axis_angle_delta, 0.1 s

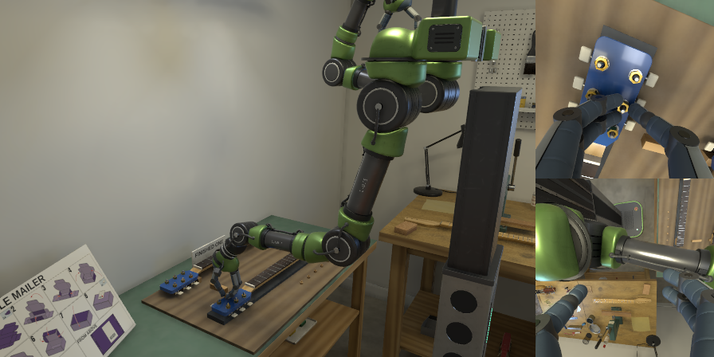R 221 -274 1747, -17 4 -98, 99 0 -17, 90, tips 0 -54 146, 12 53 147, -12 53 147. L 577 220 928, 0 0 -100, 97 23 0, 6, tips 0 13 146, 12 -11 146, -12 -10 146. Base. Camera -215 1189 1672, 53 -81 -27, -84 -55 1

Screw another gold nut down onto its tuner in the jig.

right position: 0.0 0.0 0.0; gripper: 9.0; thumb: 0.0 0.0 0.0; index: 0.0 0.0 0.0; middle: 0.0 0.0 0.0
left position: -0.1 0.1 0.3; rotation: 0.00 0.00 1.00 25.0; gripper: 1.0; thumb: 0.0 0.2 0.0; index: 0.0 -0.2 0.0; middle: 0.0 -0.2 0.0
base: 0.0 0.0 0.0
